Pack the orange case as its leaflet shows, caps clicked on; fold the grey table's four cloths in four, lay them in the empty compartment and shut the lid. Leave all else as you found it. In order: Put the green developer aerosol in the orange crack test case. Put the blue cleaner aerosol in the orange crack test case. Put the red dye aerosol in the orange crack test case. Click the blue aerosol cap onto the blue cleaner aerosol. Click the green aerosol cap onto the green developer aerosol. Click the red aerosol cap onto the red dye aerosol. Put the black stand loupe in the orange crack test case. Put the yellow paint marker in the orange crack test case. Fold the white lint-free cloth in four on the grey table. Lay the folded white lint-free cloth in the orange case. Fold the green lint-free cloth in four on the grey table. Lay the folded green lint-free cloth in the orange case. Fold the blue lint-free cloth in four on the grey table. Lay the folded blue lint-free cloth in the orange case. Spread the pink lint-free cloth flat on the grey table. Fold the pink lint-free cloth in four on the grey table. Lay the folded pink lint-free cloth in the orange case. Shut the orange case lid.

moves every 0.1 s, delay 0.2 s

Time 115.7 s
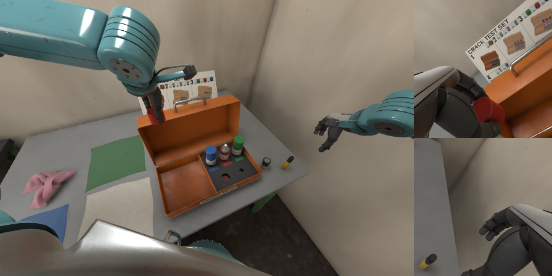C548 R597589328500600500536500593066t515506624i521587626m504588625e627528243 L464563328499600501552501415034t515478624i521429625m503429625e406505304 E514549

L546528511501500499500
L545528512
L544528513501500500500
L544529514
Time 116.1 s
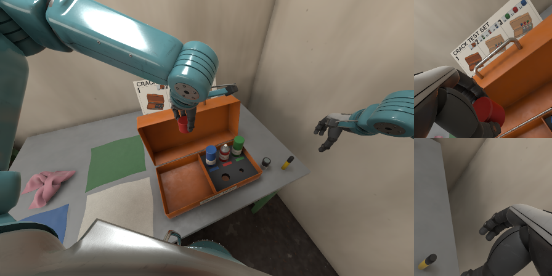C548 R597589328500600500536500593066t515506624i521587626m504588625e627528243 L485573330499600501553501415034t515478624i521429625m503429625e429504312 E514549

L544530514501501500500
L541530513
L534528511
L525525509
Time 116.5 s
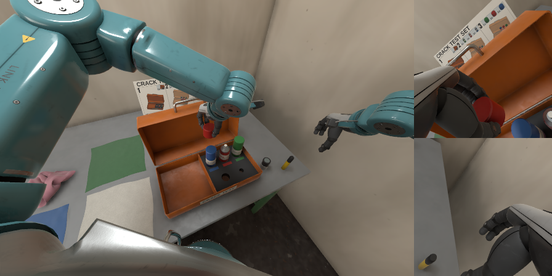C548 R597589328500600500536500593066t515506624i521587626m504588625e627528243 L503585335498600501553502415034t515478624i521429625m503429625e450513316 E514549

L517523507
L512522505
L509521504501500500500
L507519504
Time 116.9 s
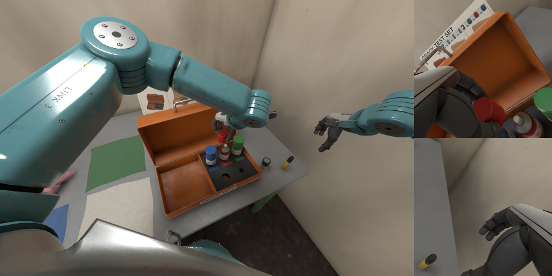C548 R597589328500600500536500593066t515506624i521587626m504588625e627528243 L515596339498600501553502415034t515478624i521429625m503429625e462522316 E514549

L505516503
L504511502t502470491i499521494m501511497
L502506501
hold
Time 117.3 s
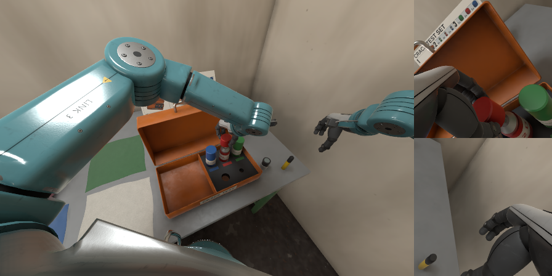C548 R597589328500600500536500593066t515506624i521587626m504588625e627528243 L518604340498600502553503415034t515478624i521429625m503429625e466528315 E514549

hold
hold
L500501500
L500502500
L499503500
